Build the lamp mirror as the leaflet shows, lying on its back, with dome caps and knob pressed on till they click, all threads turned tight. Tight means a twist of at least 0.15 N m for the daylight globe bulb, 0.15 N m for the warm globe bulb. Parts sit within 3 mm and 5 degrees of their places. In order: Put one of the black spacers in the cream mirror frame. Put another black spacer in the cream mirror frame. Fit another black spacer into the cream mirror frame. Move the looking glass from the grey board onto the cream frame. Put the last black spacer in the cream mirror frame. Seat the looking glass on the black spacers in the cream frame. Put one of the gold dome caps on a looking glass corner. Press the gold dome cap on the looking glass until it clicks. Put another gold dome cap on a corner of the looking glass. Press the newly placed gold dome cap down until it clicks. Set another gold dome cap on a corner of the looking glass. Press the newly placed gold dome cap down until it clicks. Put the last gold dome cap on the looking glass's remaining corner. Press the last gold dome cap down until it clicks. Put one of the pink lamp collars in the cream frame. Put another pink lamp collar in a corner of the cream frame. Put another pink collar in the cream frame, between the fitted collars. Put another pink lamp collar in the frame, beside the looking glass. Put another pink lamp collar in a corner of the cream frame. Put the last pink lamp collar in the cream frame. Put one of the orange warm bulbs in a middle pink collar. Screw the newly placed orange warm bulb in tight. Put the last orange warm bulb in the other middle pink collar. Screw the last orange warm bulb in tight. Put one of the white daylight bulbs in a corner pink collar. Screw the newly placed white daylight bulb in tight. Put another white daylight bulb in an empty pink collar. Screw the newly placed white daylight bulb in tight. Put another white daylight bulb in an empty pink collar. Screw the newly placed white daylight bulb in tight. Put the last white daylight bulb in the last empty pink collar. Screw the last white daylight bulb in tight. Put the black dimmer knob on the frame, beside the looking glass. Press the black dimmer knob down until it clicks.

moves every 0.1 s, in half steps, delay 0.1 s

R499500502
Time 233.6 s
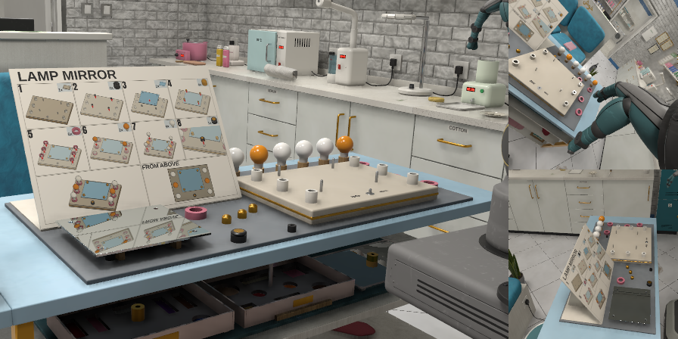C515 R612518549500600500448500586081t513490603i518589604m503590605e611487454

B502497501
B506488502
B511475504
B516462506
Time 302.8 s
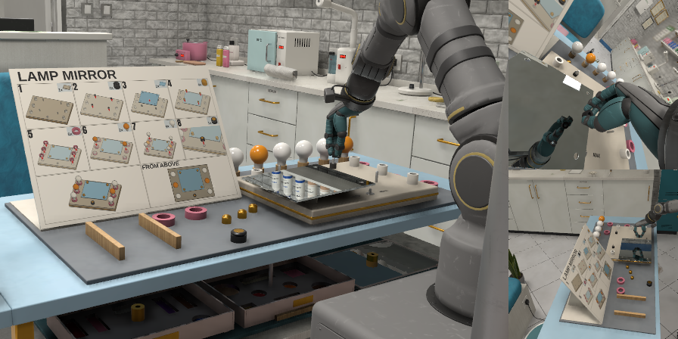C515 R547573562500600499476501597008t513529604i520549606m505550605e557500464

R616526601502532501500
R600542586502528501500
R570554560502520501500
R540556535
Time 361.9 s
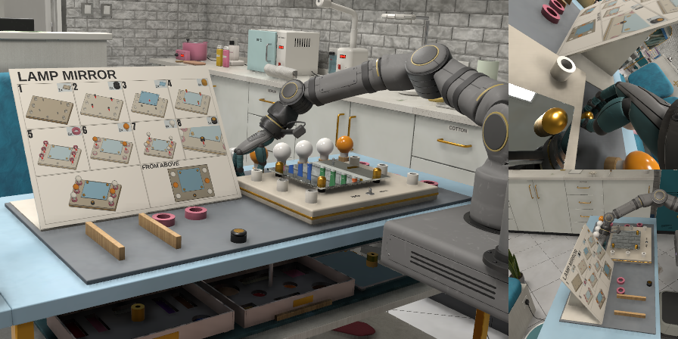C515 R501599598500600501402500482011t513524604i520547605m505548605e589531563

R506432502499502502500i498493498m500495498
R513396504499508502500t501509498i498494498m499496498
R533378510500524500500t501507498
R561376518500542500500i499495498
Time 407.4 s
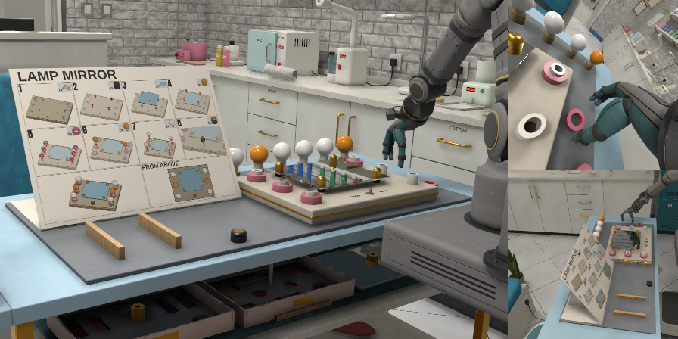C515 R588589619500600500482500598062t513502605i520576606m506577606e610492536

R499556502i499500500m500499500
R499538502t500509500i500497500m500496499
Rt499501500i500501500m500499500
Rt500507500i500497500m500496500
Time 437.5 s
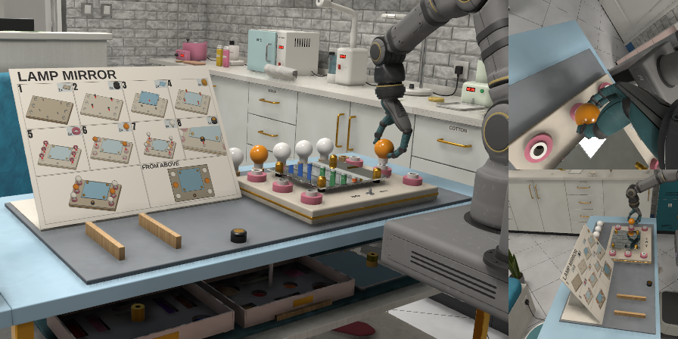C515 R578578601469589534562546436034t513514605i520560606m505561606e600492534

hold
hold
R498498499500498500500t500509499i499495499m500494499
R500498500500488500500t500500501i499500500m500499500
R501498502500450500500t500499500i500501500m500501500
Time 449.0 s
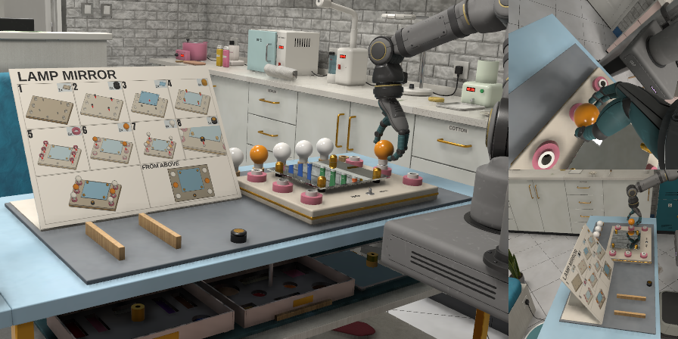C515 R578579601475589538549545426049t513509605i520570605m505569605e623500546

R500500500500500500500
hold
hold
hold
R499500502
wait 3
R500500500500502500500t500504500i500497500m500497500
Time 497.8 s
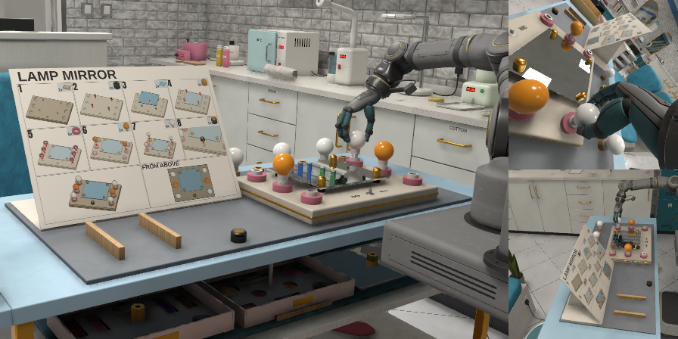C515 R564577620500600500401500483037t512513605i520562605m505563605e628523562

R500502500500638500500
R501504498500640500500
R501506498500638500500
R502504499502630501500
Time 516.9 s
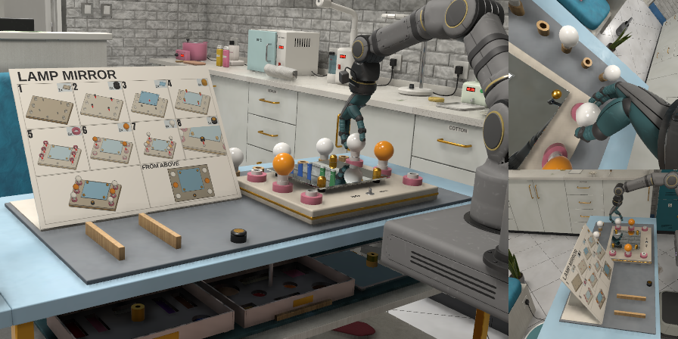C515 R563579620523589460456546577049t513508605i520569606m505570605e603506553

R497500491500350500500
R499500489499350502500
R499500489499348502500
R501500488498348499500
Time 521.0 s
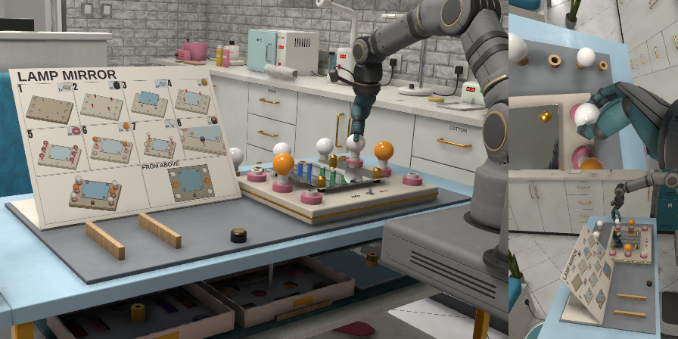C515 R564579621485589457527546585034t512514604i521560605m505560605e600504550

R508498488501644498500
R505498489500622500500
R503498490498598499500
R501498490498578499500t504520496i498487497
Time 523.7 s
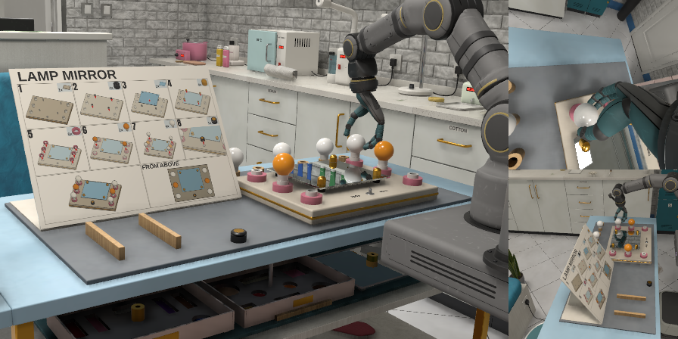C515 R565576620458589517583545468045t510510604i520567606m505567606e591504547

R490422520498458491500t502492500i500514499
R483434537496428484500i500506500m501506500
R475456549498400479500t501499500i500499501m500500501
R470476558500384477500m500498501
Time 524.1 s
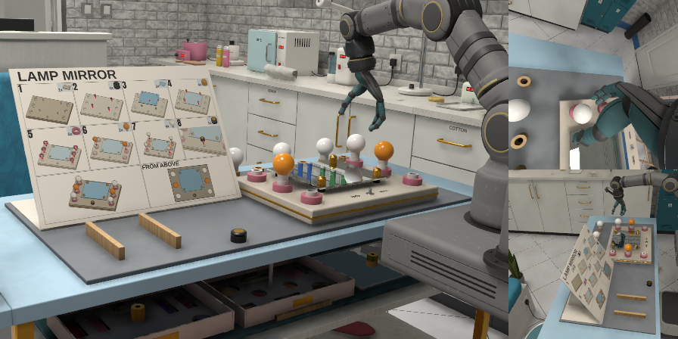C515 R563565623459591506591541489067t512501604i520580605m506580605e590505548

R470490560505376476500
R468496559509372476500
R467498557515372477500
R467498557518370480500
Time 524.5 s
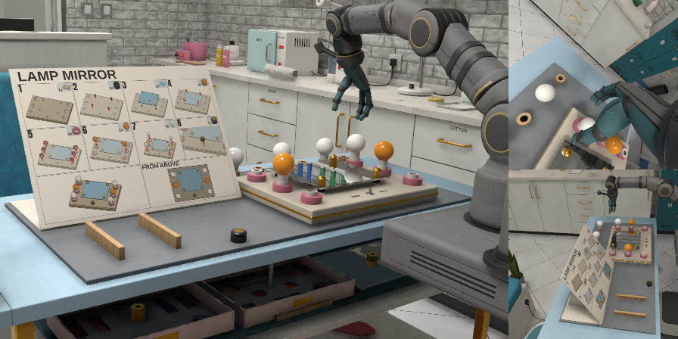C515 R559563632475596485581529550066t512500604i520578606m505579605e587513553

R467498557521370485500
R467498555524370488500
R467506555525372493500
R470514552528374498500
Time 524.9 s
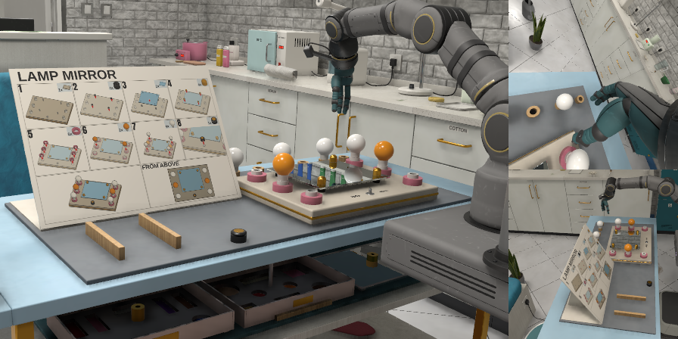C515 R554563640495599485530516594066t512500604i520578606m505578605e588512553

R473536548525386501500
R478560539522402504500
R485572529515432505500
R491570516511460505500
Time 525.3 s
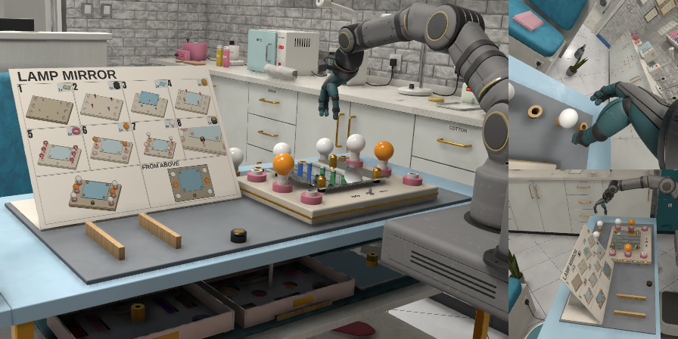C515 R550569648502600497469504595065t512500604i520578606m505578605e595512555

R496552507505482504500
R499532502
hold
hold
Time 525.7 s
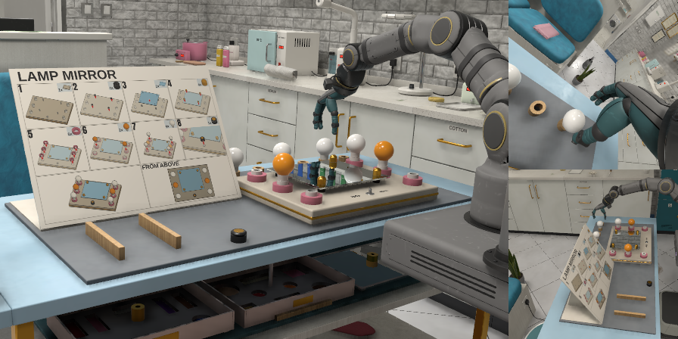C515 R549577650500600500458500591065t512500604i520578606m505578605e598515559

R500500500
hold
R500506500t500504500i500497500m500496500
R500526500500498500500t500505500i500496500m500495500
R500548500t500505500m500495500
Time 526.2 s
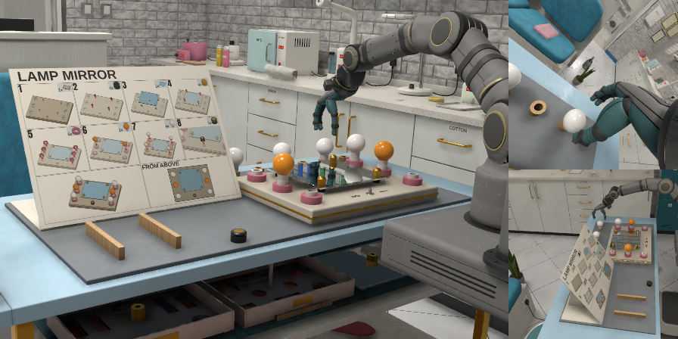C515 R549578650500600500458500591062t513502604i520577606m505577605e598515559

R500560500t500505500i500496500m500495500
R500556500t500505500i500496500m500495500
R500536500t500505500m500495500
R500518500t500505500i500496500m500495500
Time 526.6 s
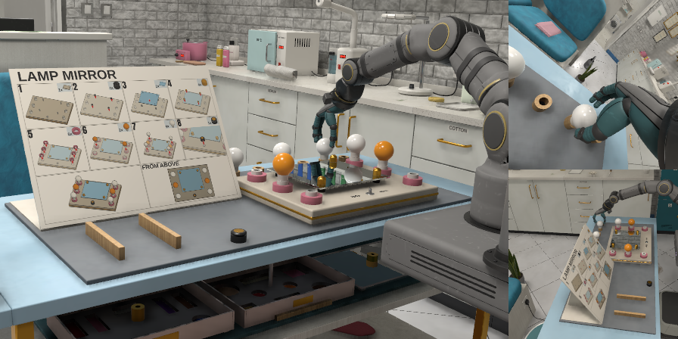C515 R549587650500600500457500590051t513508604i520572606m505570605e598517560

Rt500504500i500496500m500495500
Rt500504500i500496500m500495500
Rt500504500i501496500m500495500
Rt500499500i501495500m500499500
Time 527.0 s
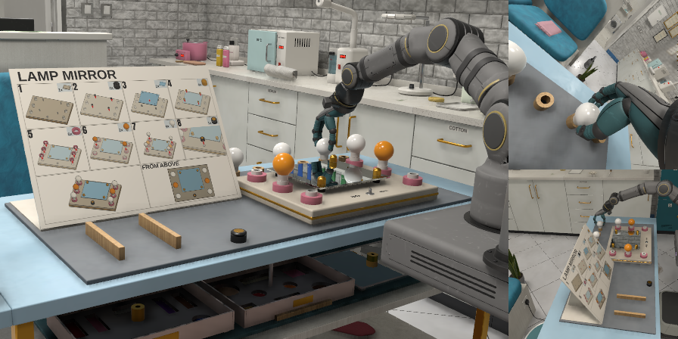C515 R549588650500600500457500590042t513512604i520568606m505565606e597518561

Ri500495500
Ri500494500
Rt500501500i500499500m500499500
Rt501508499i500497499m500496499
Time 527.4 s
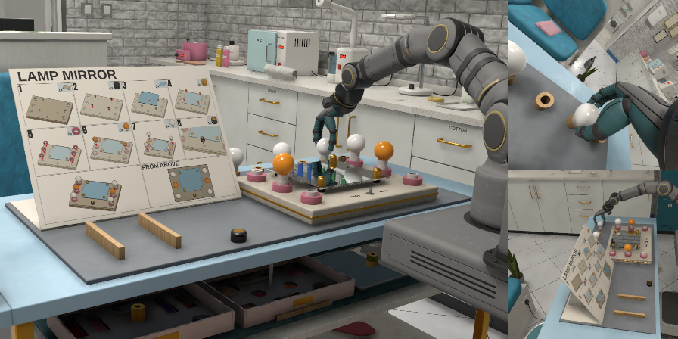C515 R549588650500600500457500590041t513510604i520563606m505565606e597518560

Rt501514498i499495499m500494498
Rt501514498i499494499m500494498
R500484500t500511499
R500462500t500512499i499493499m500494499
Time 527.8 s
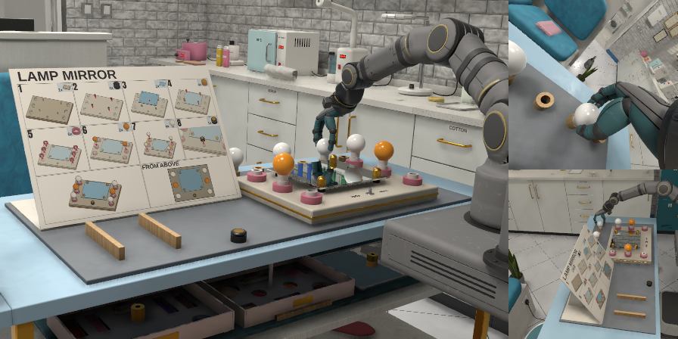C515 R549588650500600500457500590038t513513604i520563605m505563605e597518560

R502424499500498500500
R503388497500496500500
R510364486500484500500
R519356472500466500500
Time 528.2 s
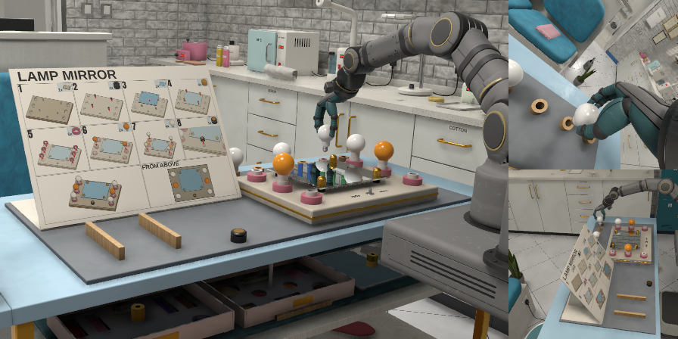C515 R549576649500600500456500590037t512513605i520562605m505563605e598515559

R531376451499442502500t501513498
R543408431498418501500t501515498i499493499m500493498
R552444417498402499500t502516497i499492499m500492498
R556472410500392500500t502517497
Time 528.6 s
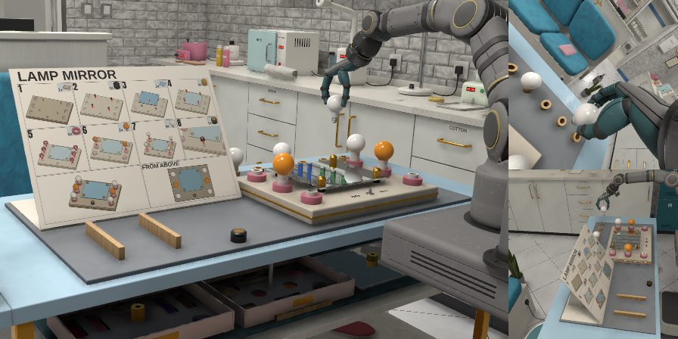C515 R554558642500600500431500572037t512513605i520562605m505563605e607508555

R557488406499388502500i499491498e586506498
R557496404499386502500e574516505
R557498404498384501500t501517497e560524509
R559498405498384501500
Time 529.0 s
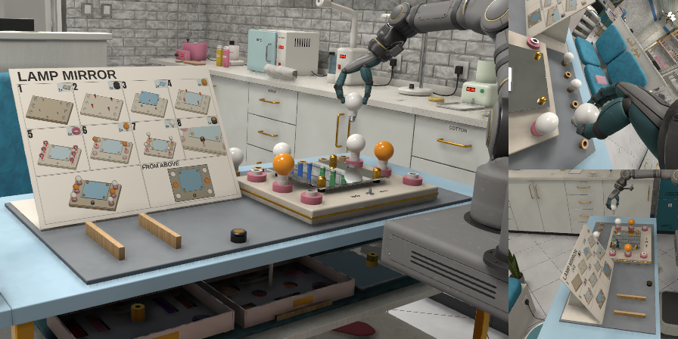C515 R563555627500600501402500520037t513513605i520562605m505562605e620506553

R559500407498386501500
R559502407498386499500
R557502404498386499500
R557502404498386499500
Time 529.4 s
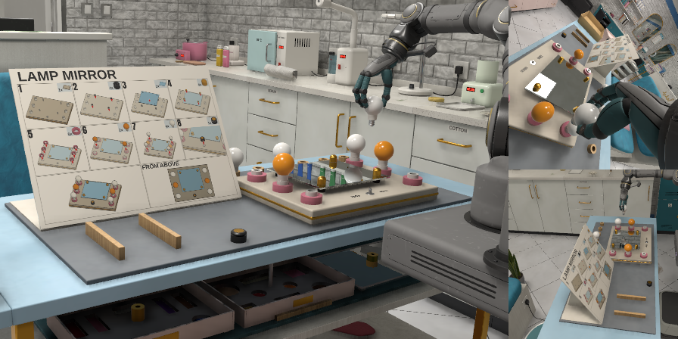C515 R572555612500600501409500459037t513513605i520562605m505563605e627509554

R557500404496386499500
R559500407496386499500
R557510406496386499500
R556526408498388499500e523486478
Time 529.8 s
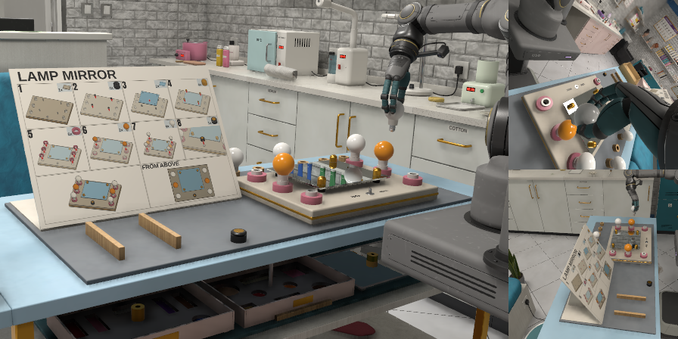C515 R581555597500600501449501414037t513513605i520562605m505563605e629508553

R549552419498404499500e527492481
R540578437498424499500e528504490
R527588458499450498500
R515582477499472498500
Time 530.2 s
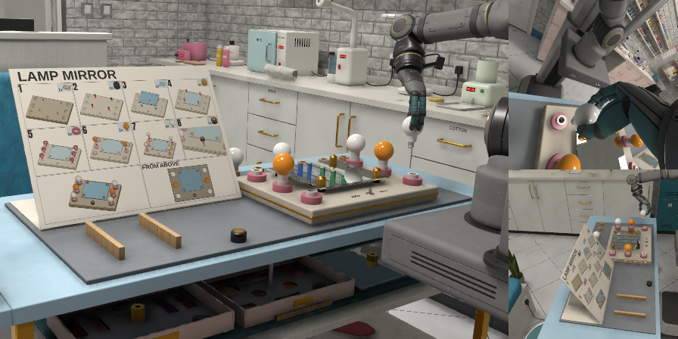C515 R589563585500600500498500400037t513513605i520562605m505563605e633507550

R505556491
R501532496500494500500
Rt501516497i499492499
Rt500512498i500494499m500495499
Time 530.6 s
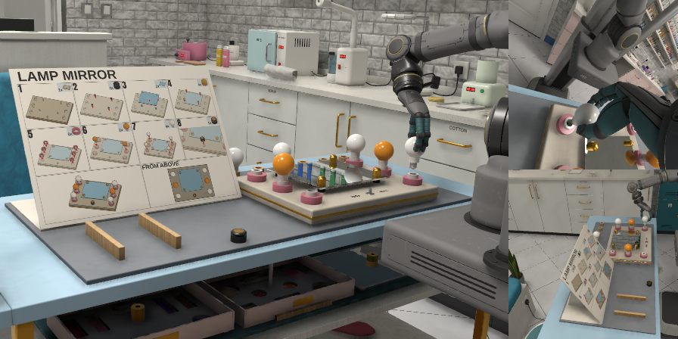C515 R590572583500600500506500400037t513513605i520562605m505563605e634509551

hold
hold
Ri499494499
hold
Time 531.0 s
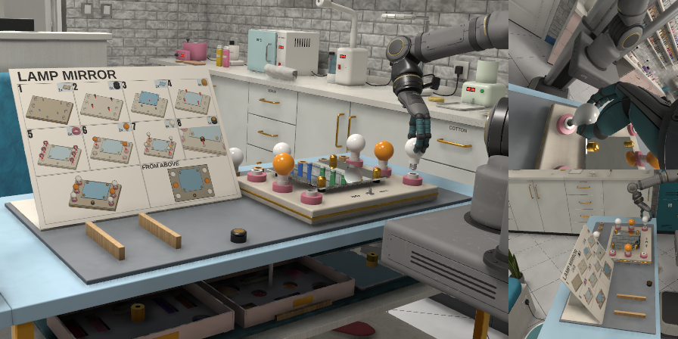C515 R590573583500600500507500400037t512513605i521562606m506563606e635509551

R499500502
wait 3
R499500502
R500506500500502500500
R502510501
R502514501
R502514501
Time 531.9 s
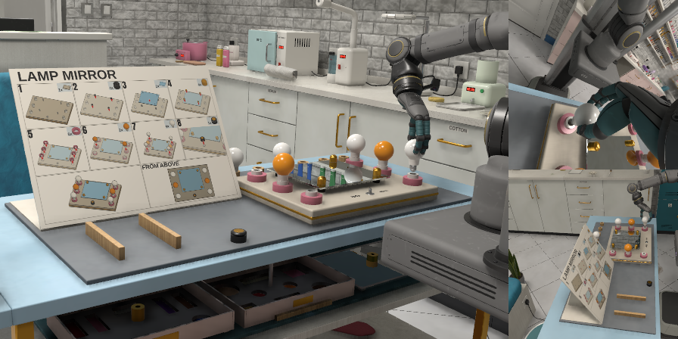C515 R590574583500600500506500400037t512513605i521562606m506563606e635509551

R500514500t502512498m499494498
R500514500
R500514500
hold
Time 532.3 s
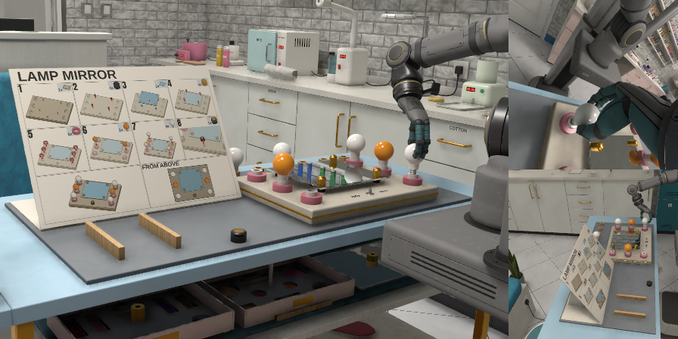C515 R590576583500600500506500400037t513513605i520562606m505562605e635510552

hold
R500502500t501514498i499493499
Rt501516497m500494498
Rt501517497i499492498m500493498
Rt501518497
R500502500500518500500
R500500500500544500500
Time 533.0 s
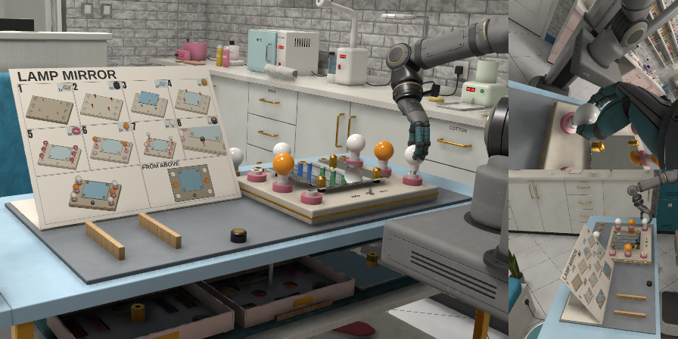C515 R590577583500600500506500400037t513513604i520562605m505562605e635510552

R500500500500578500500
R498500499500604500500
R498500499499622502500
R498500499499632502500
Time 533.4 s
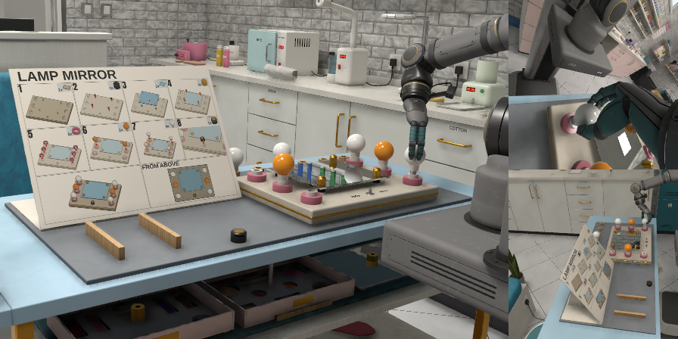C515 R590577583501600501466501406037t512513604i520562605m505562605e638508548

R498500501499634502500
R498500501499636502500e516444403
R498500501499636502500
R498500501499636502500
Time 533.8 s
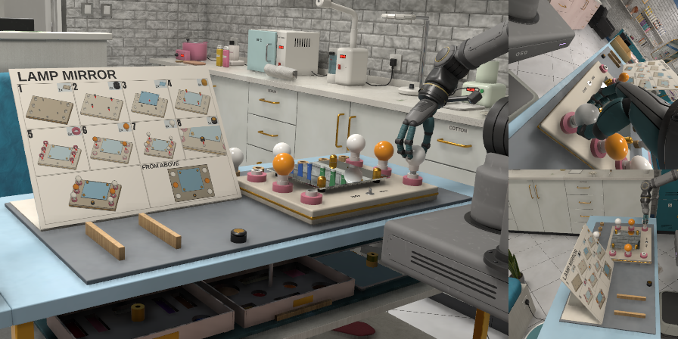C515 R590577583500600501412501453036t512513604i520562605m505562605e643501536

R498500501499634502500
R498500501499634502500
R499502502498634499500
R499504502498634499500
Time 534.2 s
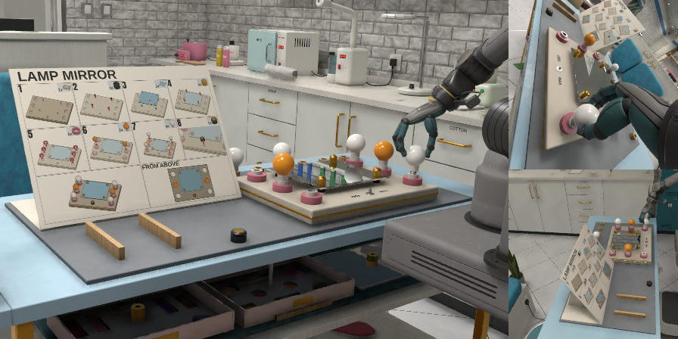C515 R589576583500600501403499525035t512513604i520561605m505561605e638491518

R499506502498606499500
R500504500500566500500
R500504500
hold
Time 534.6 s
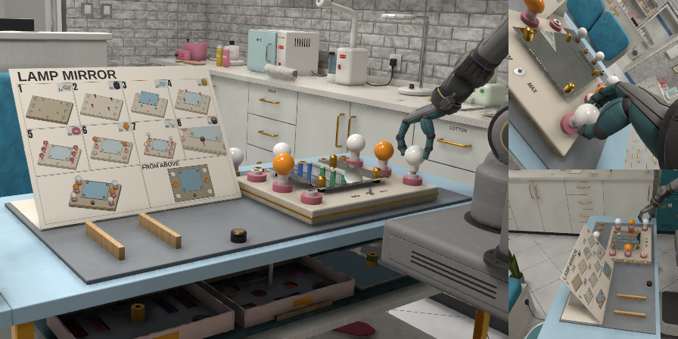C515 R590577583500600500430500572035t511514604i520561605m505562605e628486505

R500504500500500500500
hold
hold
hold
R500504500498494499500t502511498i499495499m500496499e509504505
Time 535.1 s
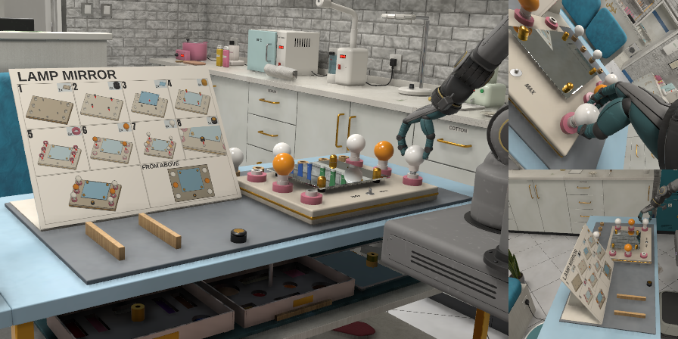C515 R590577583500600500432500573035t512514604i520561605m505562605e628486505

R499504502499486498500t500503500i500499500m500499500e514504510
R498504501494456492500t500499500i500501500m500501500
R496504501490422485500t500498500i500501500m500501500e505506562
R496502501488390478500t499498500i500502500m500502500
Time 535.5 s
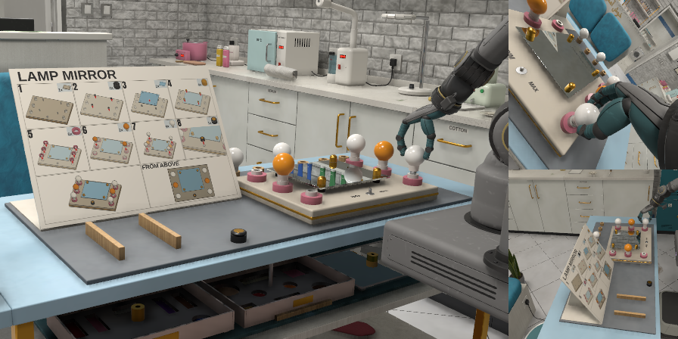C515 R590577583502600499424502565038t512512605i521563605m504563605e630486506

R494502498489374474500t499498500i500502500m500502500
R497500497494368471500t500496500i500506500m500505500
R497502497498366470500m501505500
R499502496505366470500t501499500
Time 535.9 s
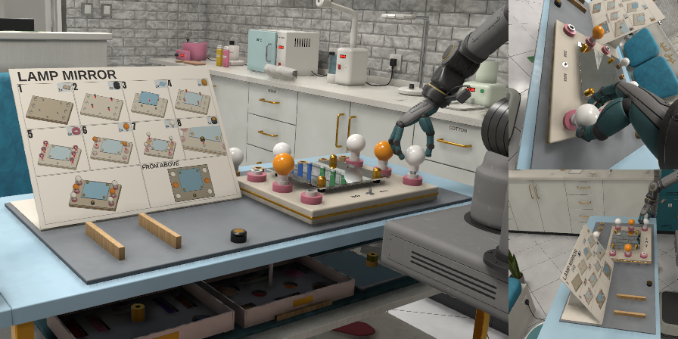C515 R589577583516599500401516504046t512509605i521567605m504567605e631489519

R499502496509366471500
R500502494514368473500i499500500
R502502492519368477500
R504502493522368482500
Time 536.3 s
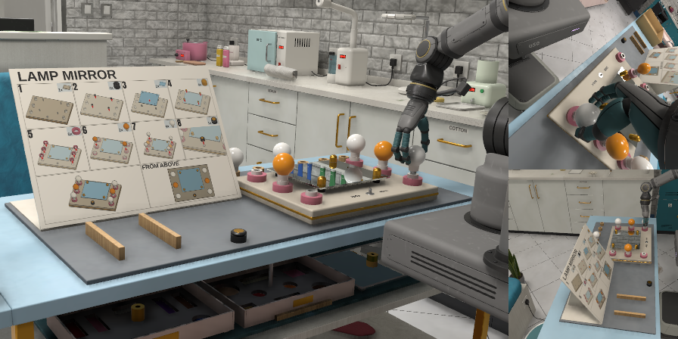C515 R590578583524595521427532439049t512509605i520570605m505570605e633493530

R506500493523368486500e509502498
R507500496519368493500
R509500498511370497500
R506500500504400499500
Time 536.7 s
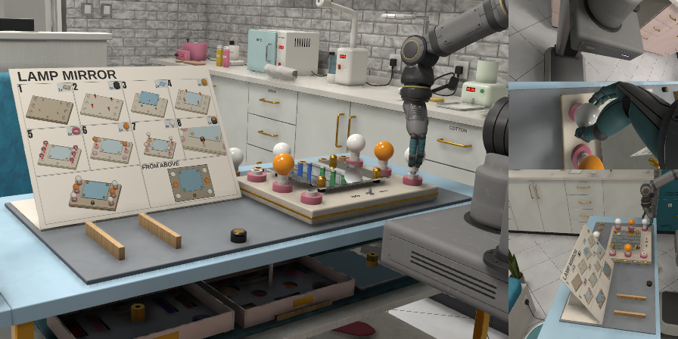C515 R590578582506589544487545411048t513509605i520569605m505570605e634493531

R504500501501440498500
hold
hold
hold
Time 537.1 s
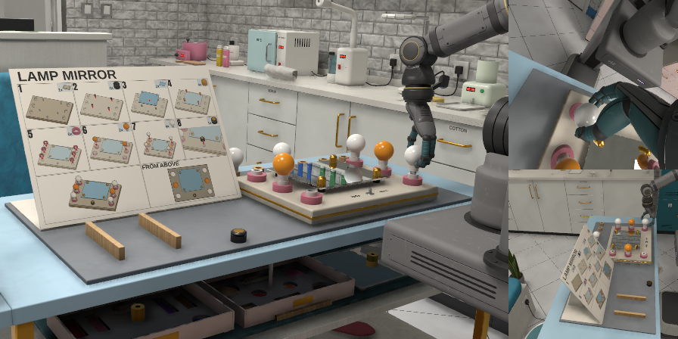C515 R590578582490589544519545413048t513509605i520569605m505570605e637495532

R499498502500500500500
hold
Rt500505500i500495500m500496500
R500500500500502500500m500495500
R500500500500504500500t500505500i500495500
R500500500500506500500t500504500i500495500m500496500
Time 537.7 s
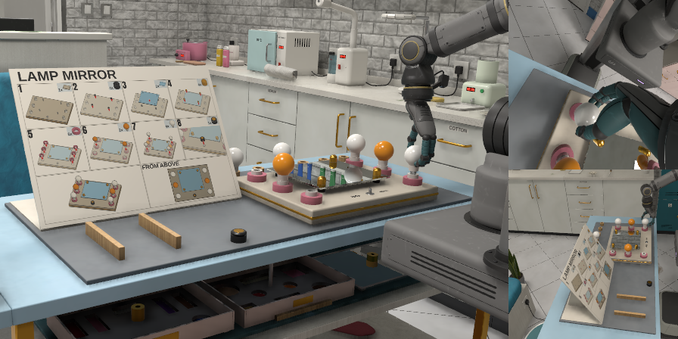C515 R590577583490589544519545413042t513512605i520566605m505567605e637495532

R500500500500508500500t500499500m500496500
R498500499500512500500i500496500m500496500
R498500501500532500500i500501500m500496500
R493500502499574502500t501504500i500499500m500500501
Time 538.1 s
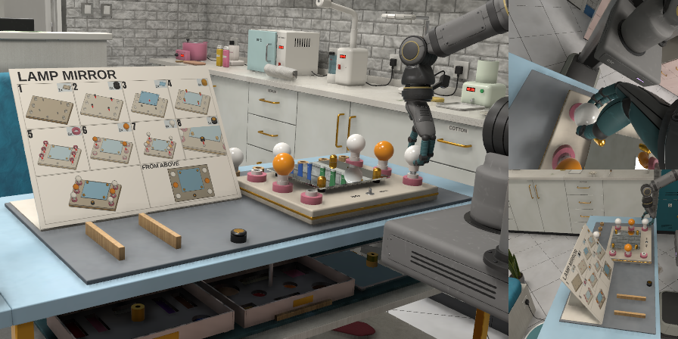C515 R590578582492589545516546412039t512511605i520562605m505563605e637495532

R491500503500616500500t501511499i500497500m500498500
R488500505500646500500t501514498i500494499m500495498
R488500507500656500500t501514498i499494499m500494498
R489500507500660500500t502515498i499493499m500493498
